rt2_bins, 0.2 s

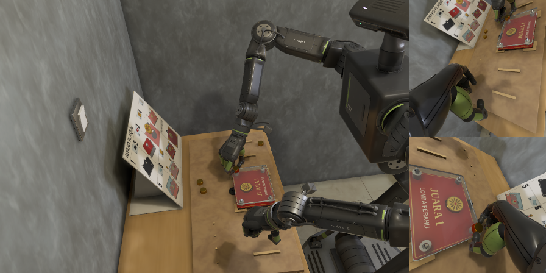R 485 -78 43, 2 0 -100, 69 72 1, 11, tips 17 28 106, 17 66 108, 7 44 74, -10 40 66, -21 39 59. L 450 295 130, 0 -1 -100, -69 73 -1, 21, tips 17 -21 107, 17 -72 108, 6 -44 74, -10 -40 67, -22 -39 60. Base. Camera 550 970 992, 2 -80 -59, -99 6 -11

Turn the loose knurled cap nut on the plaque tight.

0 128 128 128 130 128 123 234 128 128 128 129 125 128 128 128 128 128 128 128 128 128 128 128 128 128 128 128 128 198 128 128 128 128 128 128 128 128 128 128 128 128 128 128 128 128 128 128
